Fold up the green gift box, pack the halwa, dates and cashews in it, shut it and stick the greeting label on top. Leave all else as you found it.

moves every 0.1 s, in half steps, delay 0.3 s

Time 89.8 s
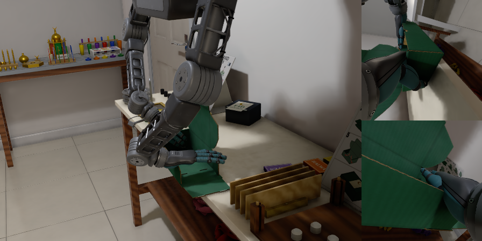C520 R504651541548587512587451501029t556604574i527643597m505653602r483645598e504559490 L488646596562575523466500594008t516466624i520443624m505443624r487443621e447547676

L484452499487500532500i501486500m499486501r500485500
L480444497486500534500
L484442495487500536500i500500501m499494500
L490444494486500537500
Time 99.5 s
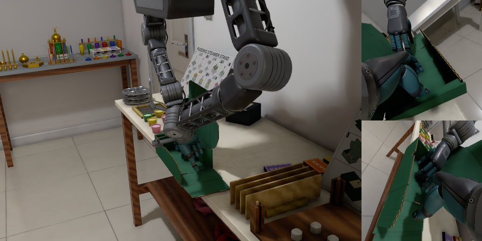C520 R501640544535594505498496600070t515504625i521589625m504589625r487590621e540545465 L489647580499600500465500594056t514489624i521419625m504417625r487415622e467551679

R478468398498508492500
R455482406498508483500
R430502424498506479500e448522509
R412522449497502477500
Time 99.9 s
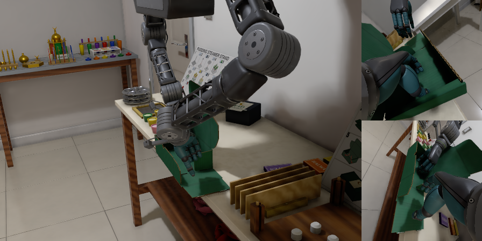C520 R498633523534594503503495600070t515504625i521589625m504589625r487590621e541534455 L489647580499600500465500594056t514489624i521419625m504417625r487415622e467551679

R417542480495502478500
R430556510496500484500
R460560530500500491500
R490552541502496499500
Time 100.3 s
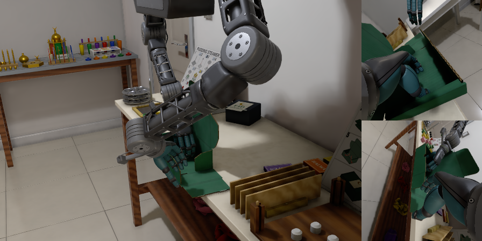C520 R485634509548588501506496600070t515504625i521589625m504589625r487590621e531536455 L489647580499600500465500594056t514490624i521419625m504417625r487415622e467551679

R517534541506494506500
R543516534507490514500
R555502527508486523500
R561494522509484529500
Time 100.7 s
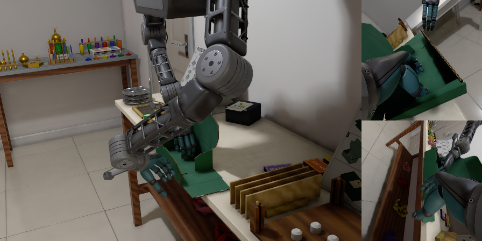C520 R478645515553585502504495600070t515504625i522589625m504589625r487590621e519546465 L489647580499600500465500594056t514489624i521419625m504417625r487415622e467551678

R560490523509482534500
R559486526505480536500r500500501
R554484535501480536500 L500518509
R547482546497478533500
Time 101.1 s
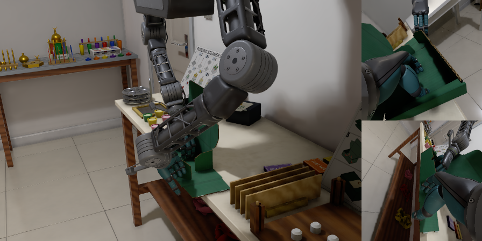C520 R488645521537592512496489599070t515504625i522589625m504589625r488590621e531544462 L489647580499600500465500594056t514489624i521419625m504417625r487415622e467551679

R531482558496478531500e559482505
R513486563495476530500r500500499
R496490561491474525500
R482492552487474523500e548520545
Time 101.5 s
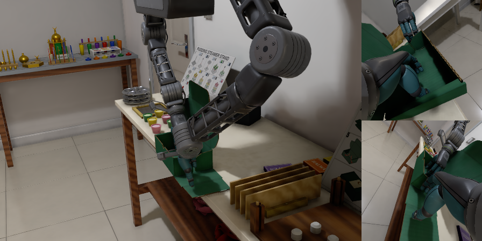C520 R497643529512598515484487598070t515504625i522589625m504588625r488590622e547536458 L489647580499600500465500594056t514489624i521419625m504417625r487415622e467551679

R473492539483474520500i499501500
R471496527483474516500i499502500
R473500512486478512500
hold
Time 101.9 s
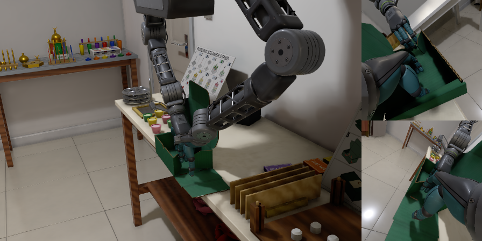C520 R495641540492599508469490594069t515504625i521588625m504589625r488590621e557537464 L489647580499600500465500594056t514489624i521419625m504417625r487415622e467551679

R495500498496496502500
Ri501501500
hold
hold
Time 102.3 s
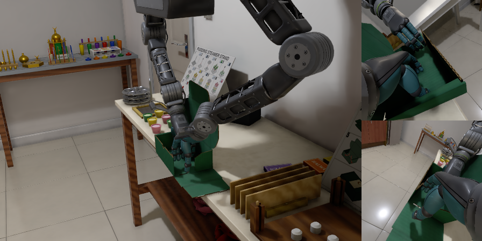C520 R491640543486599499458495591070t515504625i520590625m504589625r488590621e567541476 L489647580499600500465500594056t515489624i521418625m504417625r487415622e467551679

R510480488509510491500t500511500i500489500m500488500r500488500
R519458472517518480500
R521448441520518474500t500510500i500489500m500494500r500494500e439434392
R526454430520516469500t500503500m500497500r500497500e451430411
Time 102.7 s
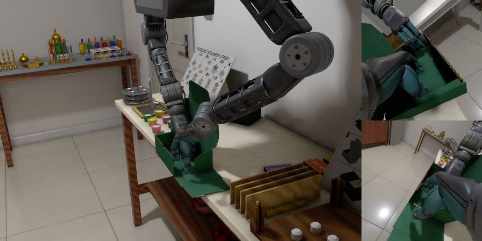C520 R490640543486599499458495590070t515504625i521590626m504589625r488590621e568541477 L489647580499600500465500594056t515489624i521419625m504417625r487415622e467551679

R524476417519514467500t500498500i501500500m500499500e465442437
R516500410519510467500t500505499i500496499m500496499
R504522417518504466500t500502500i500499500m500499500
R488532425515502465500t500508499i500495500m500498500
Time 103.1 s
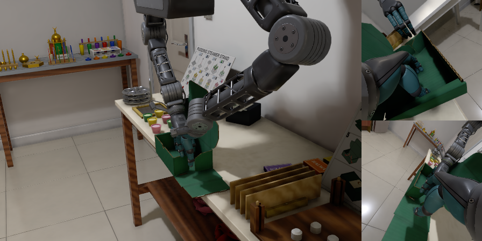C520 R496630532505599513468489594048t515515625i521578626m504579625r488580621e557530458 L489647580499600500465500594057t515489624i521418625m504417625r487415622e467551679

R463546438515502465500t499499500i500502500m500501500
R448560444513500464500
R447566451513496464500m500501500
R461568455511492465500i500501500
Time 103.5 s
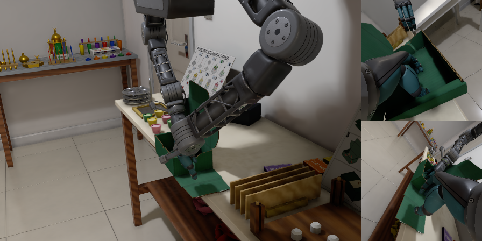C520 R497635515529592524468485594042t516519624i521575625m504577625r488578621e552528454 L489647580499600500465500594057t515489624i521418625m504417625r487415622e467551679

R475568457509490466500
R486566460508488469500
R494544472507492478500
R500520487
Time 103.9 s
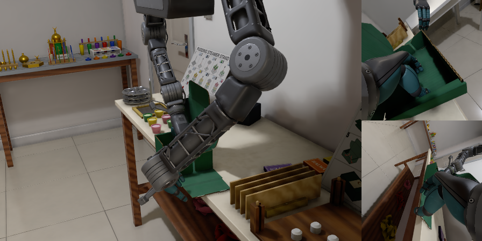C520 R488646507547581533463484591046t515517624i521577625m504578625r488578621e537542461 L489647580499600500465500594057t515489624i521418625m504417625r487415622e467551679

hold
hold
R514532501500500496500
R530558505501500493500
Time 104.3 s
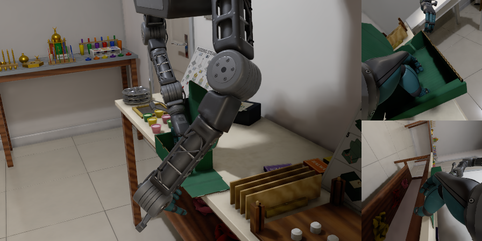C520 R487655502557571541455486588046t515516624i521577625m504578625r488578621e525550469 L489647580499600500465500594057t515489624i521418625m504417625r487415622e467551679

R544546515
R550510517
R540470508
R518440504
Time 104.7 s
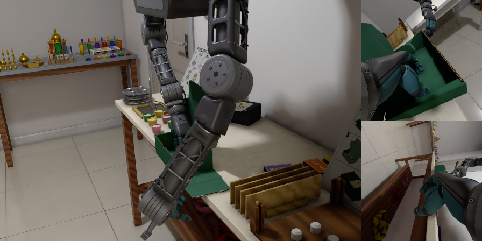C520 R490662503559569541455486588046t515516624i521577625m504577625r488578621e521553474 L489647580499600500465500594057t515489624i520418625m504417625r487415622e467551679

R505422504
R501416511
R494414519
R488414529e534460466
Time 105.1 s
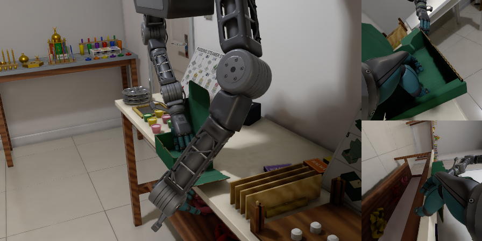C520 R497654505559570540455487588046t515516624i521577625m504577625r488578621e530550469 L489647580499600500465500594057t515489624i520418625m504417625r487415622e467551679

R487420543
R489430556r499500501
R495446568
R505460579
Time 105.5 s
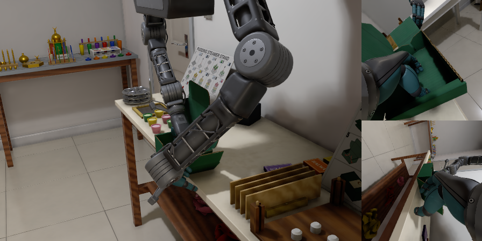C520 R496639508559570540455488588046t515516624i521577625m504577625r488578621e539540459 L489647580499600500465500593057t515489624i520418625m504417625r487415622e467551679

R510472583500500504500
R510482579499500507500
R507490573497500511500r500500499
R504498568492502515500
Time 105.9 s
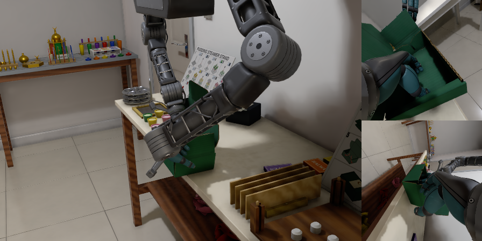C520 R495627521560569541455487588046t515516624i521577625m504577625r487577622e542536457 L489647580499600500465500593057t515489624i520418625m504417625r487415622e467551679

R503508562488506515500
R505518556484508513500
R508534545482510509500i500505501
R515546533480512504500i500508501
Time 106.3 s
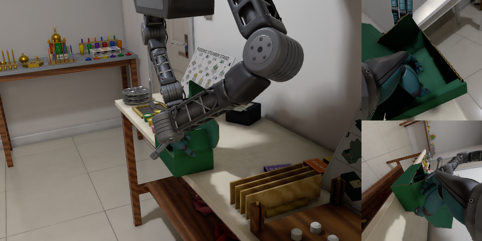C520 R496625538553576537457487589044t515516624i521574625m504577625r487577621e544537458 L489647580499600500465500593057t515490624i520418625m504417625r487415622e467551679

R523552522478514498500i501508501e486532530
R525550514481514494500
R521534505488510495500
hold
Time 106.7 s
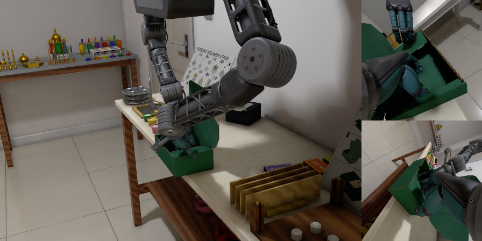C520 R498632546552583522464497593046t515516624i521577625m504577625r487578621e541542462 L489647580499600500465500594057t515490624i520418625m504417625r487415622e467551679

Ri500498500
R501502497498500501500i500497500
Ri500496500
Ri500495500
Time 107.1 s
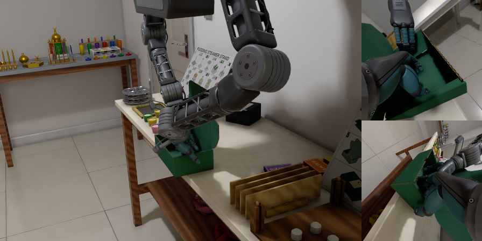C520 R501638547555582514470504595048t515516624i521582625m504577625r487578621e539546466 L489647580499600500465500594057t515489624i520418625m504417625r487415622e467551679

hold
Ri500494500
hold
R504504498t500505500i500499500m500495500r500495500
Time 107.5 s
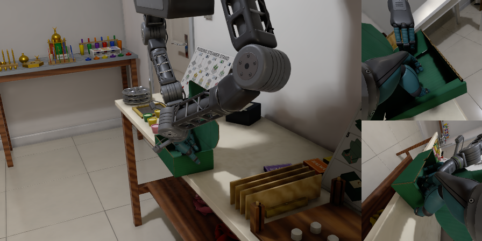C520 R501638547554583514470504595048t515516624i521581625m504577625r487578621e539546466 L489647580499600500465500594057t515489624i520418625m504416625r487415622e467551679

R514520501495504498500i500501500
R523534506492506497500
R524536508492506497500t500504500m500501500r500495500
R518530504t500503500r500495500
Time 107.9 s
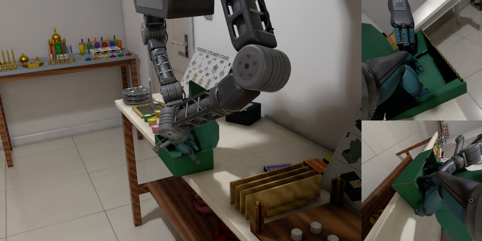C520 R501638547554583514470504595046t515517624i521580626m504577625r487577621e539546466 L489647580499600500465500594057t515489624i520418625m504416625r487415622e467551679

R513520500496502502500t500503500
R509514500t500504500
Rr501501500
R502504499501498502500t500504500
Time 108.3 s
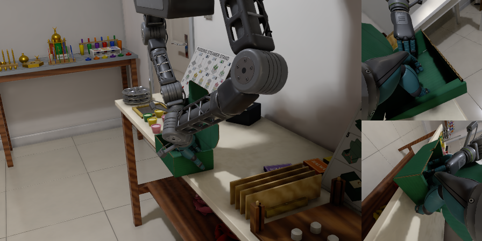C520 R505645548556582508473509596041t515523624i521581626m504576625r487570621e539548469 L489647580499600500465500594057t515489624i520418625m504417625r487415622e467551679

Rt500504500
R503502496503498501500
Rt500503500
Rt500503500
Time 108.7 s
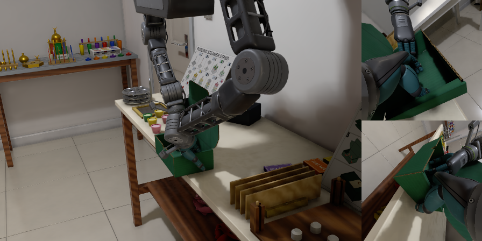C520 R506646548555583508472509596036t515527624i521580625m504576625r488571621e539549469 L489647580499600500465500594057t515489624i520418625m504417625r487415622e467551679

R502502499500498500500t500503500
Rt500503500
R501502497503498501500
Rt500503500
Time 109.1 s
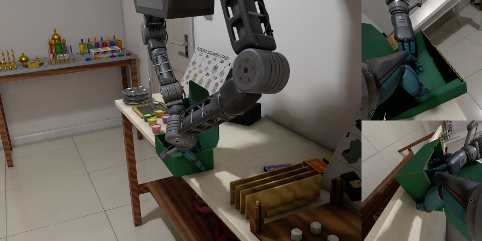C520 R506646548554583510472507596033t515531624i521581626m504576625r488571621e540548469 L489647580499600500465500594057t515489624i520418625m504417625r487415622e467551679

Rt500503500
hold
Rt500505498i500496499m500498499r500502500
R500500500t501516494i500489499m500494499r500501500
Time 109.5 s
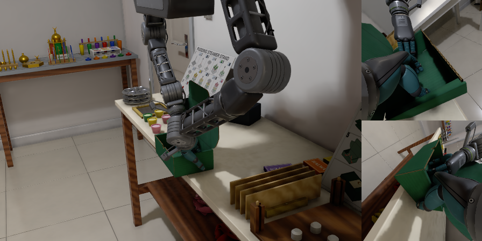C520 R506646548554583512470506595030t515533624i521580626m504576625r488571621e540548469 L489647580499600500465500594057t515489624i520418625m504417625r487415622e467551679

Rt503526488i500483497m500491498r500499500
R500498500503498501500t503523490i500486498
R500498500505496502500t502518493i500490499m500494499r500497499
R498498501506496503500t502520492i500489499m500494499
R498498501505496502500t501517494i500491499m500495499r500499500
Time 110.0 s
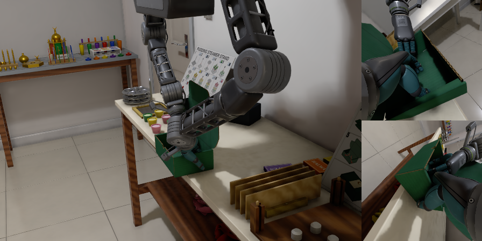C520 R506646548554583511470506595025t515536624i521578625m504575625r488572622e540548469 L489647580499600500465500594057t515489624i520418625m504417625r487415622e467551679

Rt502518493i499490498m500494498
Rt502521491i499488498m500493498
Rt502524489i499486497
Rt503525488m500492498
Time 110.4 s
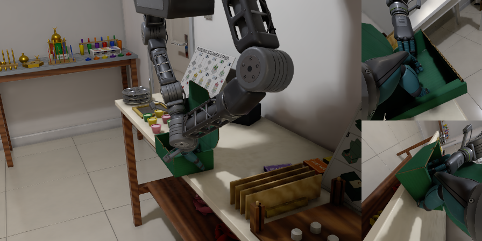C520 R506646547552584516468502595022t516537623i521576625m504573625r488570621e542547468 L489647580499600500465500594057t515490624i520418625m504417625r487415622e467551679

Rt503526488i500485497m501491498r500496499
R497498504501500502500
R497498504504498503500
R496498505506496503500t502525489m500494498r500499500
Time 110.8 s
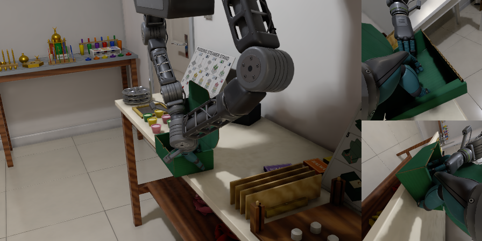C520 R507646547553583516467502595020t516538623i521574625m504572625r488570621e542547468 L489647580499600500465500594057t515490624i520418625m504417625r487415622e467551679

R496498505508494503500i500491498r500501500
R496496505509496504500
Rt502523489
R493498508503498501500m500495498r500498500
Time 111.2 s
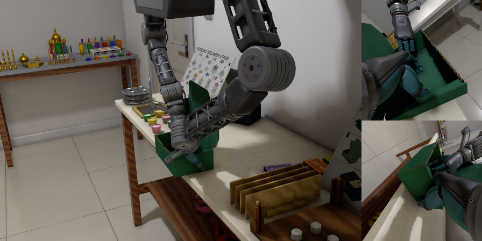C520 R507646547552584518466500594014t516540622i521570625m505568624r488567621e542547468 L489647580499600500465500594057t515490624i520419625m504417625r487415622e467551679

hold
hold
R495496507505498502500r500501500
R495496507506496503500r500502500
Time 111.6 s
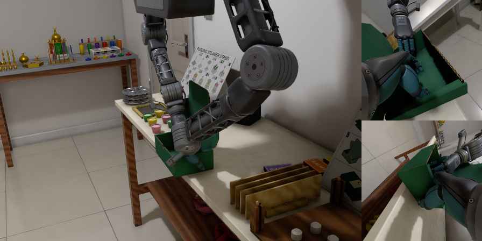C520 R507646546550584522465497594012t516542622i521569625m504568624r488568621e543546468 L489647580499600500465500594057t515490624i520419625m504417625r487415622e467551679

R495496507508496503500r500501500
R495496507508496503500t502524489i499489497m500493498r500497500
hold
hold
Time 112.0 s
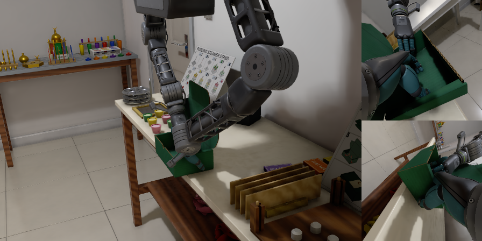C520 R507646546549584524463495593012t516542622i521569625m504568624r488568621e544546467 L489647580499600500465500594057t515490624i520419625m504417625r487415622e467551679

Ri500491497r500497499
Rr500498500
hold
R494498510i500493498r500499500
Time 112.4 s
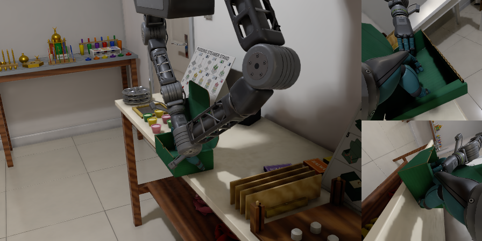C520 R507646546548583527462492592009t515542623i521567624m504566624r488566621e545546467 L489647580499600500465500594057t515490624i521419625m504417625r487415622e467551679

R495498512497502499500r500501500
R495498512495504498500
R493498513492506497500
R493498513492506497500r500499500
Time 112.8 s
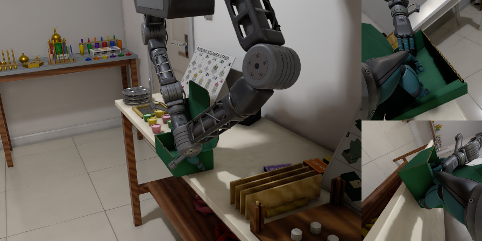C520 R507646546548583527462492592009t515542623i521566624m504566624r488566621e545546467 L489647580499600500465500594057t515490624i520419625m504417625r487415622e467551679

hold
hold
hold
R496498509504498500500r500501500
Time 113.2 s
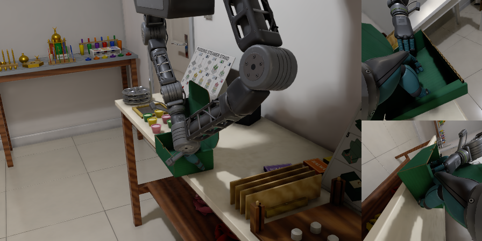C520 R507646546551584520465498594008t515542623i521566624m504566624r488566621e543546467 L489647580499600500465500594057t515491624i520419625m504417625r487415622e467551679

R496498509508496503500
R496498509509494504500
R495498507508494503500r500499499
R496498509505496502500r500498499
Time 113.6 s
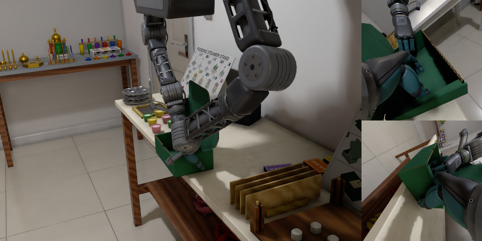C520 R507646546551583521465498594008t515542623i521566624m504566624r488566621e543546467 L489647580499600500465500594057t515491624i520419625m504417625r487415622e467551679

hold
Rr500498500
hold
R494498510502500499500i499495499r500499500
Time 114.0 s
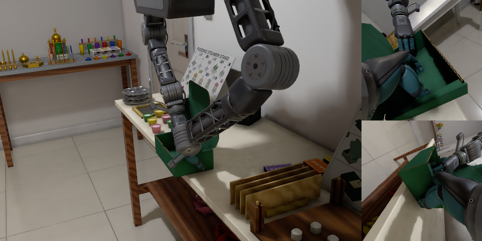C520 R507646546549583525463494593007t515543623i521565624m504565623r488566621e544546467 L489647580499600500465500594057t515491624i521419625m504417625r487415622e467551679

R492500511503502489500m501497499r500501500
R489500510507502478500
R489502510507504471500
R489506508506504469500t502524488r500499500
R490506507504500478500t503525487i500494498
hold
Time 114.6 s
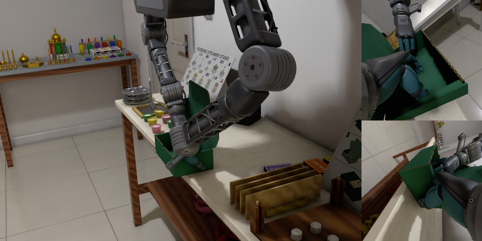C520 R507646546553581525463495593007t515543623i520565624m504565623r488565621e542547468 L489647580499600500465500594058t515491624i521419625m504417625r487415622e467551679

Rr500501500
hold
Rt501524489i500497499m499500500
R493510504505498488500t500519492i501500500m499501501
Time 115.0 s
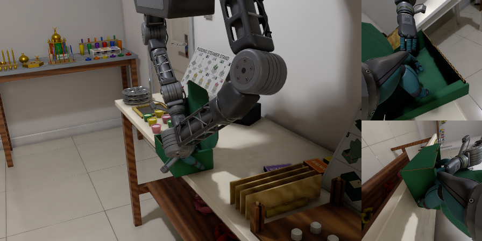C520 R506645547563574524466498594007t517541624i520562623m505563623r488565621e538549469 L489647579499600500465500594059t515492624i521418625m504418624r487415622e467551679

R493510504506498486500t500515494i500502501m499502501
R493512504507496483500t500513495i500503501m500503501
Rt499511495i500504500
Rt499511495i500504500m500502500
R496514500t499511496m500502500
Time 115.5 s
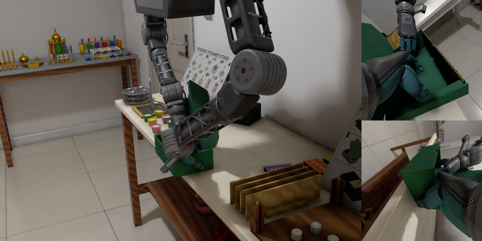C520 R506645547563573525466498594009t517540624i521563624m504564624r488566621e538549470 L489647579499600500465500594059t515492624i521418625m504417625r487415622e467551679

Rt499511497i500503501
Rt499511497
Rt500511497r500501500
R498500501500500500500 L498500501500500500500
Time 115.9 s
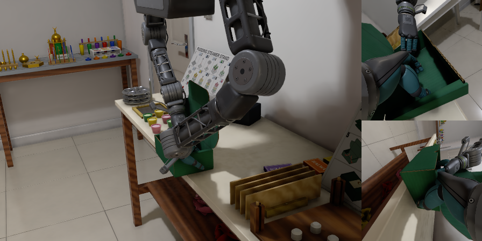C520 R506645547564572526466497594016t517536624i521568624m504567624r488566621e537549470 L489647580499600500465500594059t515491624i521418625m504417625r487415622e467551679

hold
Rt501512497i500499500m500499501
Rt500506498m500499500
Rm500499500
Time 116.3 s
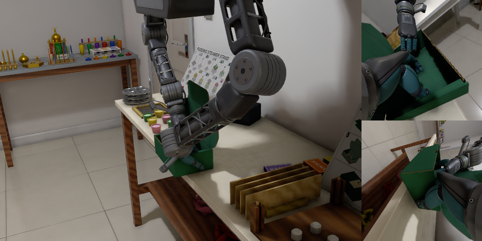C520 R505645547561575524466497594014t516540624i521569625m504568624r487567621e538549469 L489647580499600501465499594059t515491625i521417625m504416625r487415622e467551679

R498504501503498494500t500507498i500499500m500499500 L499504503
R498512501504498486500 L497512508
R497516499507496483500t500507498 L497518511502500499500
R499518498504496486500 L497520511
